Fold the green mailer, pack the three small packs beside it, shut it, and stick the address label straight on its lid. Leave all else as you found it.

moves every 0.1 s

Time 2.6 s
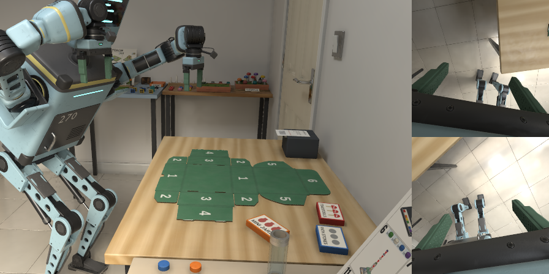C517 R414547548500600500460500408110e366523495 L490566625499600500459500409110e463531695

hold
hold
R500500502501500500500
R500501504503500500500
R500502507504500501500
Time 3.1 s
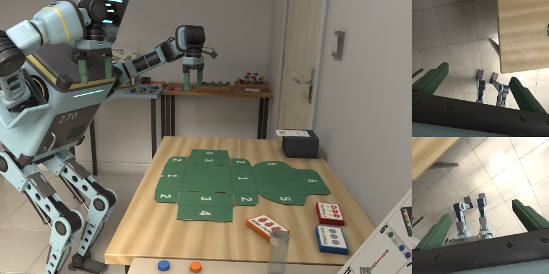C517 R414547549500600502460502408110e366523495 L490566625499600500459500409110e463531695

R500503510506500501500e501501500
R500503513508500501500e499501499
R499503515509500502500e499501499
R499503518511500502500e500502499
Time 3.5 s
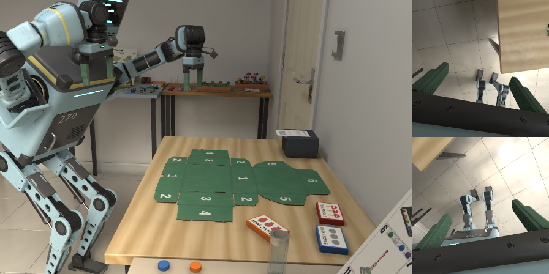C517 R414549556497599515460512409110e366524495 L490566625499600500459500409110e463531695

R499502521512501502500e500503498
R499501523514502503500e501504498
R499500526516502504500e500505497
R499498527518503504500e499505497
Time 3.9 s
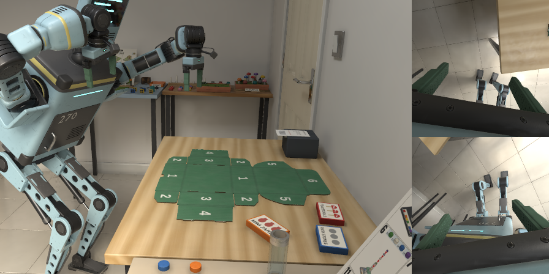C517 R413549566494593536457530415110e366525494 L490566625499600500459500409110e463531695

R499495529519504505500e500505497
R499492530520505506500e501506497
R501489530521506506500e500506497
R503485529522508507500e499507496
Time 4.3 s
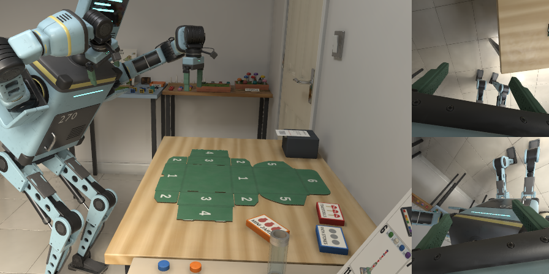C517 R413545579490577563447550432110e366527493 L490566625499600500459500409110e463531695

R504481529524509509500e499507496
R507478527524510510500e500507496
R511475524524512511500e500508496
R516473520525514513500e500508496
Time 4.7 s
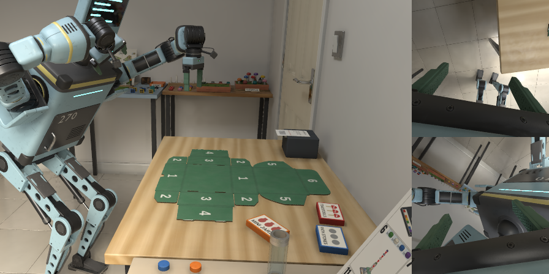C517 R417535591493547588429559463110e366530492 L490566625499600500459500409110e463531695

R520473515525515514500e499508496
R525472510525517515500e499508496
R531474503525518517500e499510495
R535476497525520519500e499509496
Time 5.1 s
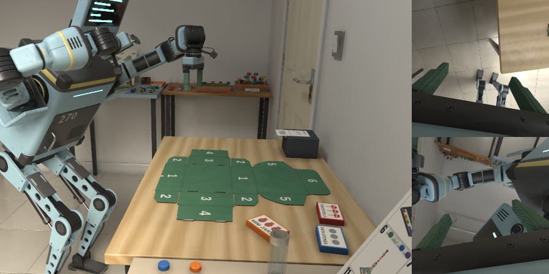C517 R429523594511512599411545505110e366534490 L490566625499600500459500409110e463531695

R540482491523521521500e499509496
R544489485522522522500e499509496
R547496478522523524500e499510496
R548506472521524525500e497510495
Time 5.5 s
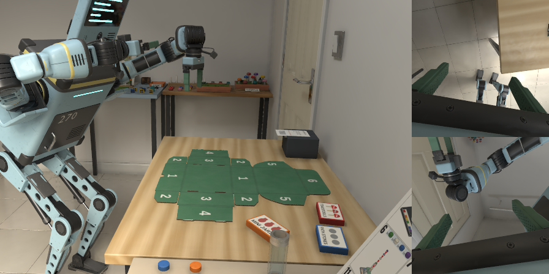C517 R449519587544489589411504545110e366537488 L490566625499600500459500409110e463531695

R547516467519525527500
R545524464518525529500
R543526459520525532500
R541520453525525534500
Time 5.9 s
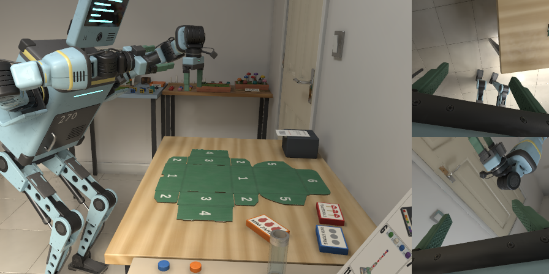C517 R469529570578495563443451566110e365541487 L490566625499600500459500409110e463531695

R537510451530525532500
R531504452532524528500e502498501
R525503453533523525500e502496502
R519504455533523523500e502496502
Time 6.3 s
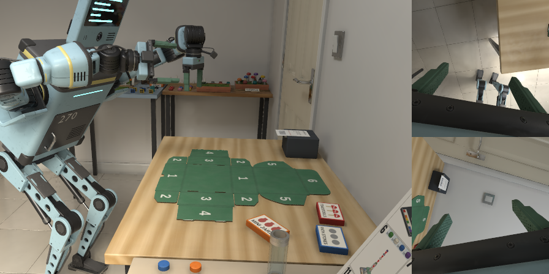C517 R481532548594509532495409541110e366540487 L490566625499600500459500409110e463531695

R514507456534524521500e501495502
R510508457533525519500e502496502
R506510459533525517500e503498502
R501511462532525515500e502497502
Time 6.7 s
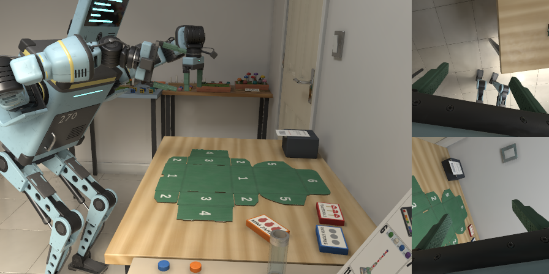C517 R485536530596527505527405487110e367539488 L490566625499600500459500409110e463531695

R497512464532525514500e502497502
R494513467531525513500e502496502
R491513471529525512500
R489512475527525511500
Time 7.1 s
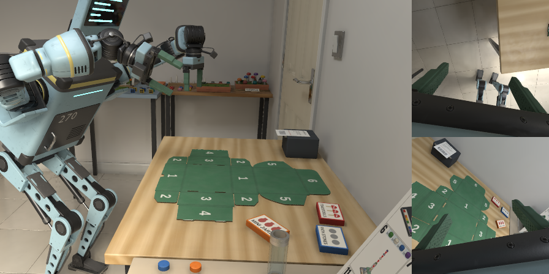C517 R482541516587547487528429436110e367538489 L490566625499600500459500409110e463531695

R487513477525525510500
R485513480524525509500
R484511483522524509500
R483510485520523508500
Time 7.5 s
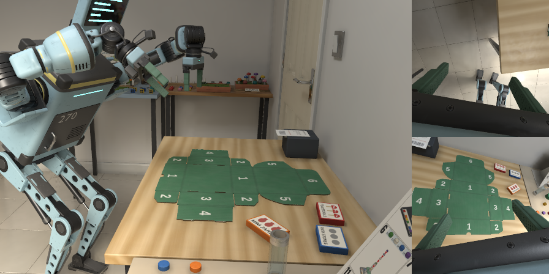C517 R475547508572565477507460409110e368537490 L490566625499600500459500409110e463531695

R483509487518523507500
R482508489517522507500
R483506491515520507500
R483505493513519506500
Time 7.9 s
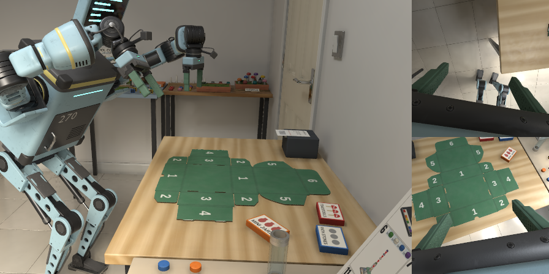C517 R467550503557578474479483404110e369536490 L490566625499600500459500409110e463531695

R484505495512518506500
R485504496510516506500
R487503497508514505500
R488502498507513504500
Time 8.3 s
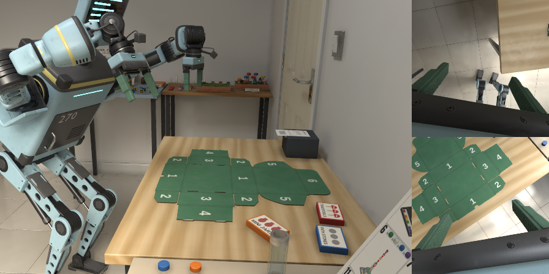C517 R461552501544586474457495410110e369535491 L490566625499600500459500409110e463531695

R489502498506511504500
R490502498506510503500
R492501498505508503500
R493500499503506502500
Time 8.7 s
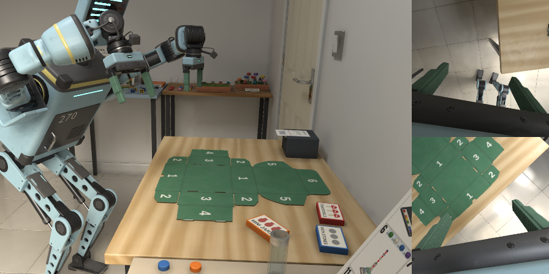C517 R457552501536590475445500417110e370535491 L490566625499600500459500409110e463531695

R495500500502504502500
R497501500501503501500
hold
hold
R500500499
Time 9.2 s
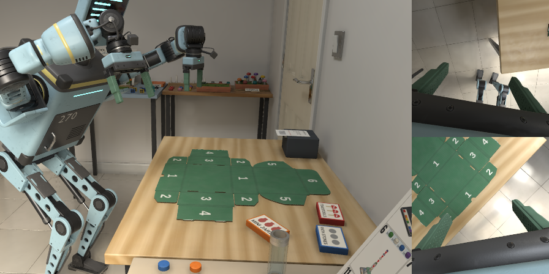C517 R456553501535590475442500419110e370535491 L490566625499600500459500409110e463531695

R500497500 L500498500e502503499
R499492500e505502500 L499492500e505507498
R499485500e508503500 L499485500e506505497
R500480500e509498501 L500480500e504499496
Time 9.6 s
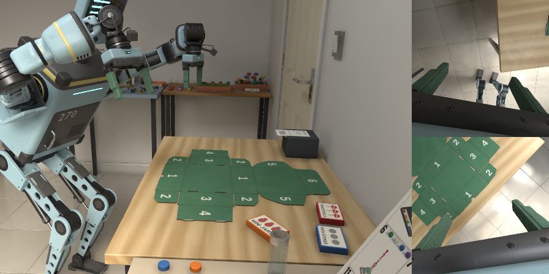C517 R455549501535590475442500419110e371535491 L490562625500600500459500409110e465532694

R500475500e509492503 L500476500e503494494
R500472501e509489505 L500472501500500499500e502492493
R500475500e507489505 L500475501e501491494
R500482500e505491503 L500482500e500491496
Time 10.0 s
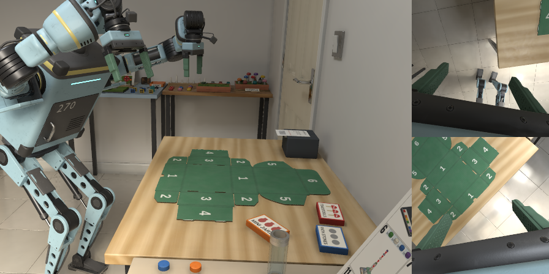C517 R455537501535591475442500419110e375530493 L490551626500600500459500409110e466529691

R500483500e504490502 L500483499e500488496
R500480500e503487503 L500481500e498483498
R500481500e503487503 L500482500e498482499
R500481500e504487503 L500481500e498481499
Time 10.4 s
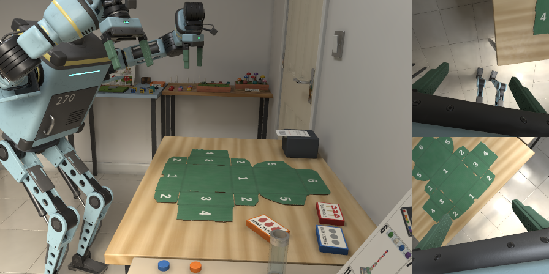C517 R455529501535591475442500419110e377525494 L490543625500600500459500409110e465522690

R501479500e504486504 L500479500e497478499
R501479500e504486504 L500478500e497478499
R500479500e504487505 L500479500e497479498
R500483500e504490504 L501483500e497482499
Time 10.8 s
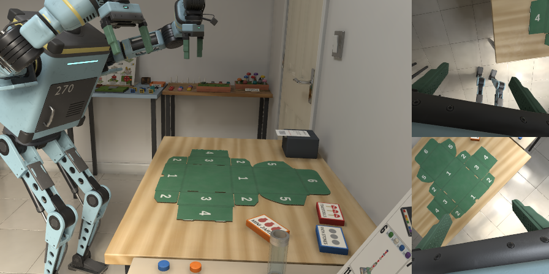C517 R455519501535591476442500419110e379519496 L490533625500600500459500409110e464513690

R500487500e504493504 L501487500e498485499
R501491500e502493503 L501491500500500501500e498487501
R502498499 L500498500e500494500
Le500499501
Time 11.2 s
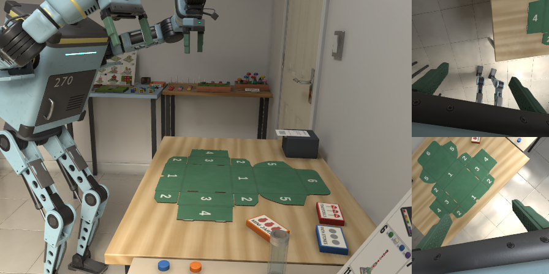C517 R456515501535590476442500419110e380516497 L490529625500600500459500409110e463507690

hold
R499498500 L500498500
hold
hold
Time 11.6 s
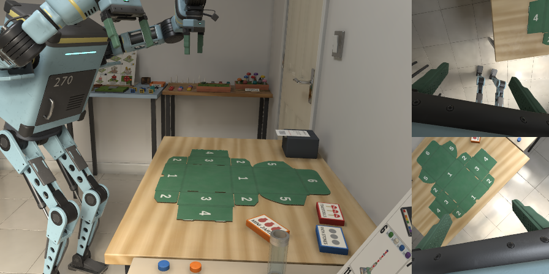C517 R456516501535591476442500419110e379516497 L490530625499600500459500409110e463508690

B501498501
B503495504
B506492508
B508488511
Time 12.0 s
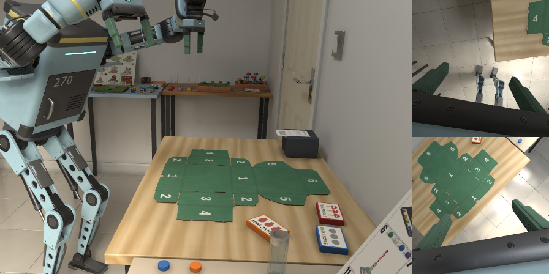C517 R458516500535591476443500418110e382516495 L491529625500600500460500408110e463508689

B511484513
B513481516
B515478519
B517475522
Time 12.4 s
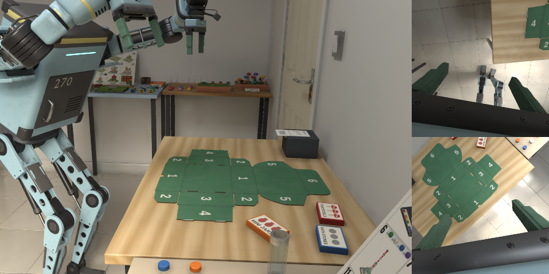C517 R466516496536591478447500415110e390516488 L493529623499600500465500406110e462508685

B519473524
B521471526
B522469528
B523466530
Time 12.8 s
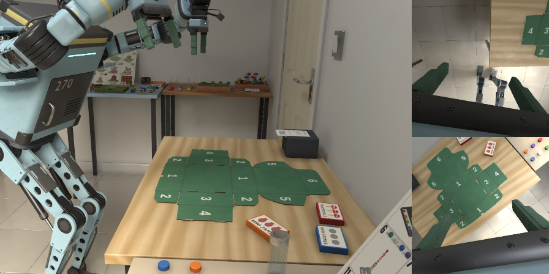C517 R479516491538591480454500411110e404516477 L496529619500600500472500404110e460508679

B525465531
B526464532
B526463533
L501500500 B526463533
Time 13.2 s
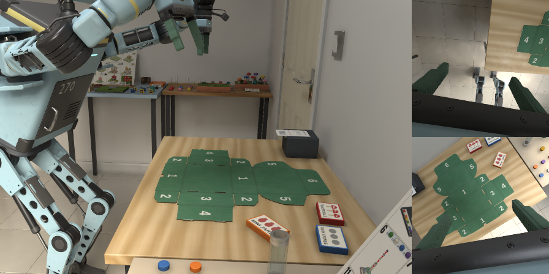C517 R497516486539591484463500407110e423516464 L501529615500600500482500402110e459508671

B526463533
B526463533
B526463533
B525464531
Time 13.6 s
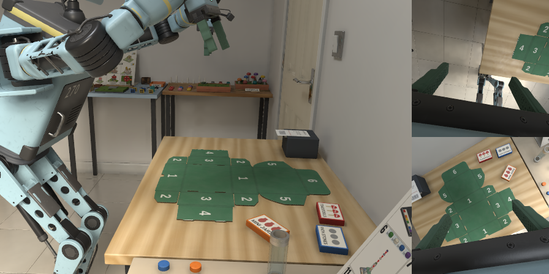C517 R515516482541591488472500404110e444516454 L506529611500600500492500400110e459508663

B525465531
B523468529
B522469528
B520471526
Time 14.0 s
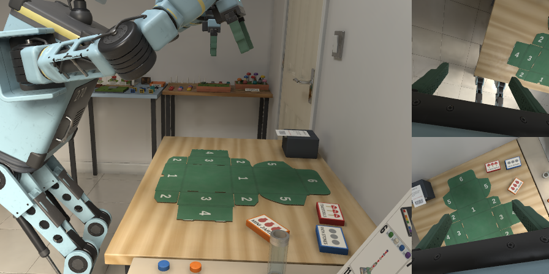C517 R531516481542591492481500402110e463516446 L511529609500600500501500400110e459508656

B518474523
B516476521
B515479518
B512482515
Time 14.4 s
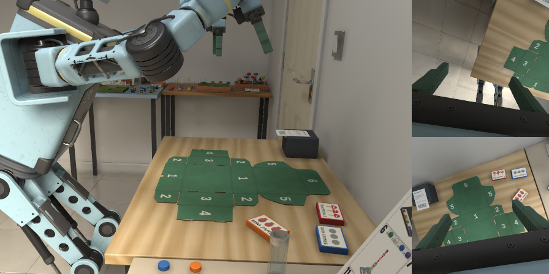C517 R543516481542591495488500401110e478516442 L514529607500600500508500400110e460508651

B510485513
B508489510
B505493507
B502496503
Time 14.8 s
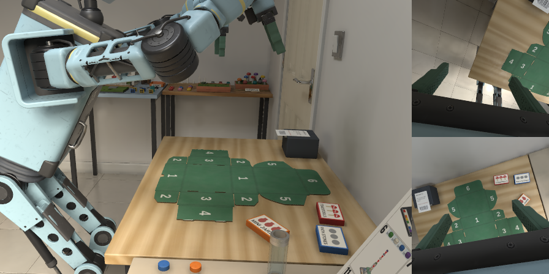C517 R549516481542591496491500400110e485516440 L516529606499600500511500401110e460508648

hold
hold
hold
hold
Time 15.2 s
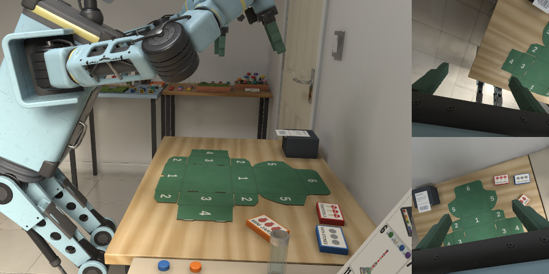C517 R549516481542591496491500400110e485516440 L516529606500600500511500401110e460508648

hold
hold
hold
R504518483500501500496e490502480 L493515486500513500460e497499503
R508536466e480503462 L486530471500525500460e494495505
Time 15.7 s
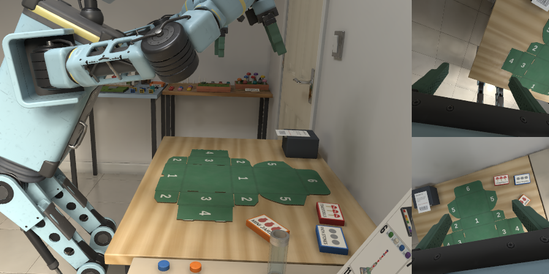C517 R550519479542590496490500400110e484516437 L515532604500600500503500400102e460507649

R509544457500501500500e478508460 L483535464500529500460e496495503
R509542459501501500500e482515469 L484534465500529500460e502503499
R510542461e484520475 L484535468500530500460e507512496
R510541462500501500500e485520479 L484535468500529500460e509515494
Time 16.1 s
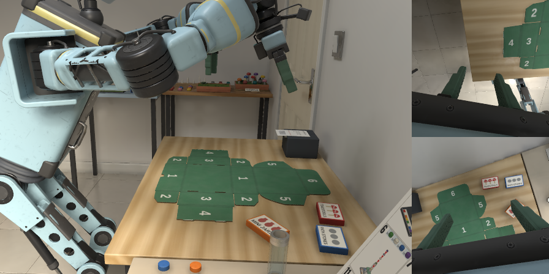C517 R554538461542591496489501401106e475522422 L507548589500600500459500409044e460509648

R509541461499502500500 L484535466500529500460
R509542460 L484535466500529500470
R509542459500502500500 L484535466500529500500
R510541460 L484535467500529500500
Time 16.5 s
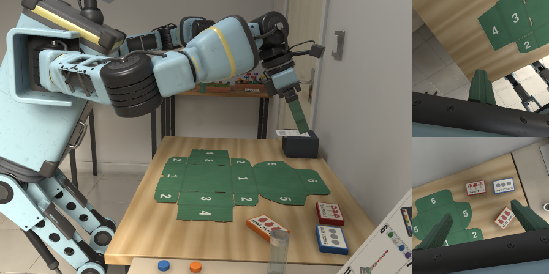C517 R559556443542591494486500401106e469530415 L500563574500600500424500435000e466516643

R510541461500501500500 L483535467500529500500
R509541461500501500500 L483535467500529500500e513515479
R509541460500502500500 L484535466500529500500e512514479
R510543462 L485533468500528500500e512522477
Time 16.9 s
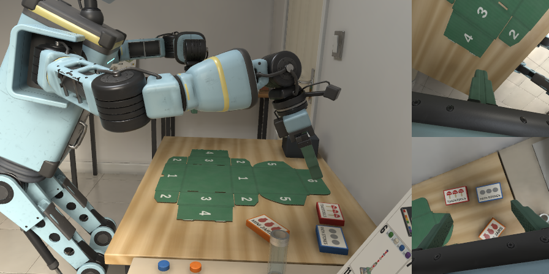C517 R563575426541591494484500401106e465536412 L492578560500600500403500475000e471524634

R511550472 L489524478500520500500e508521484
R512552485 L494512489499510500500
R508533495499501499500 L498504496499504500500
hold
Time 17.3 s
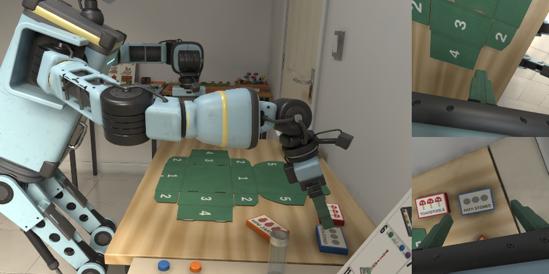C517 R567594417541591493483500401106e467543415 L489586553500600500400500495000e474530629

hold
hold
R506514504
R512527508
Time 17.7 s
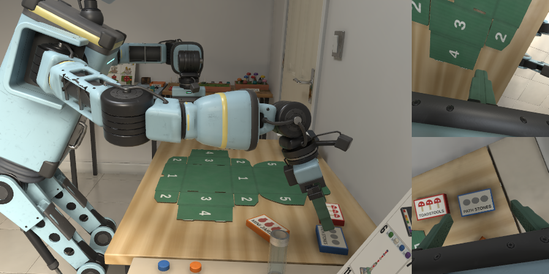C517 R568596418542591493483500401106e468544416 L489585553500600500400500495000e474530629

R513533507
R510531502
R506522500
R503511500
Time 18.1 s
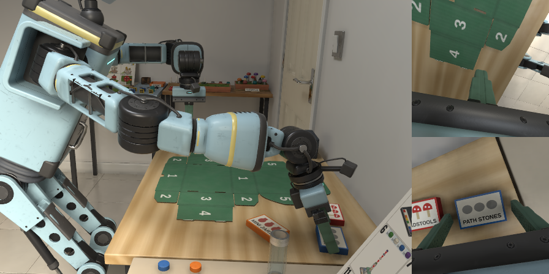C517 R573609419542591493483500401106e473550423 L489586553500600500400500495000e474530629

R501504500
hold
R500500500
hold
R500500500500500500475
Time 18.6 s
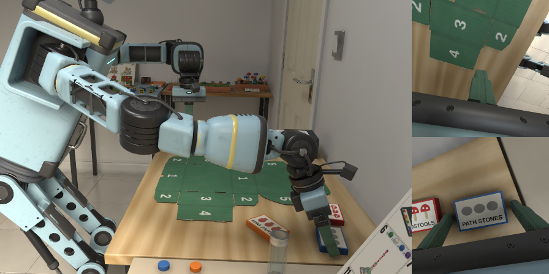C517 R573610419542591493483500401106e473550423 L489585553500600500400500495000e474530629

hold
hold
hold
R499497500
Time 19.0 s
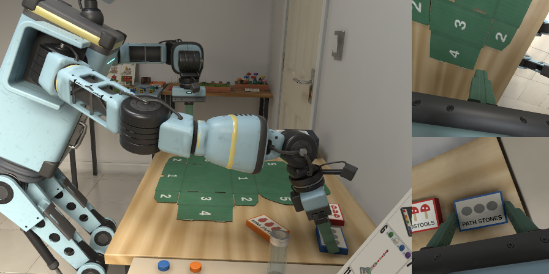C517 R573610419542591493483500401084e473550423 L489585553500600500400500495000e474530629

R496481501
R490466502500499500496
R475466504500490500500e475483469
R461474508501479500500
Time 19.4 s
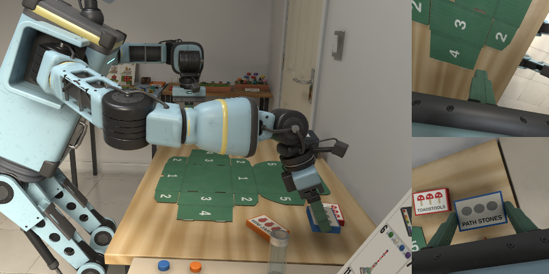C517 R565598421543590497493499400083e467545415 L489585553500600500400500495000e473529629

R452482510501472501500
R448489512500468501500
R448497513501467501500
R450504514501467501500
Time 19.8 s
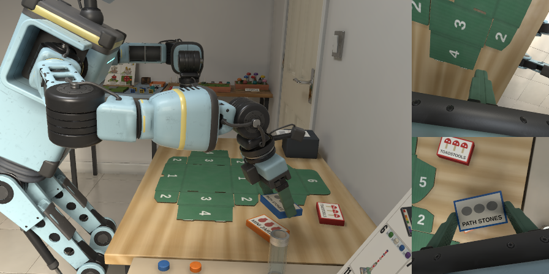C517 R543594426539591516539500408083e448540401 L489586553500600500400500495000e473529629

R465505510501476500500
R485503504
hold
hold
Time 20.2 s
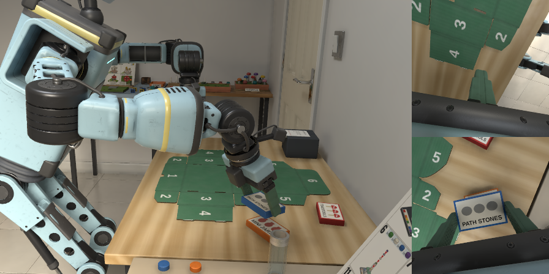C517 R537595428536590522552500415083e441538397 L489586553500600500400500495000e473529629

R506518501500498500500
R511533502
R509529503500499500500
R504514502
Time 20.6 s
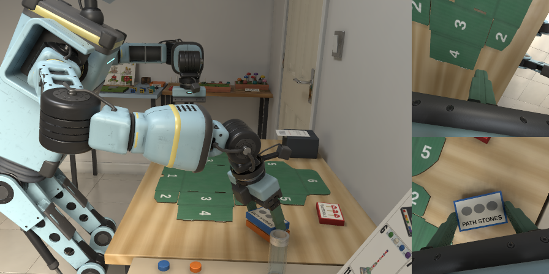C517 R540606429536590523554500416083e445543400 L489586553500600500400500495000e473529629

R501505501
hold
hold
hold
R500500500500500500523
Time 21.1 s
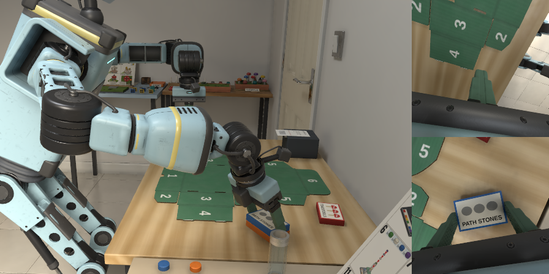C517 R540606429536590523554500416083e445543400 L489585553500600500400500495000e473529629

hold
hold
hold
hold
hold
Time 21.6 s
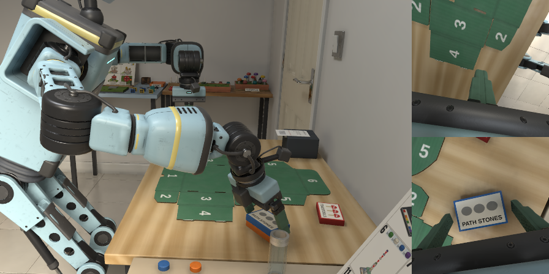C517 R540606429536590523554500416106e445543400 L489585553500600500400500495000e473529629

R498489498
R494470496
R507466503500507500500e504490500
R534481518500520501500e530503516
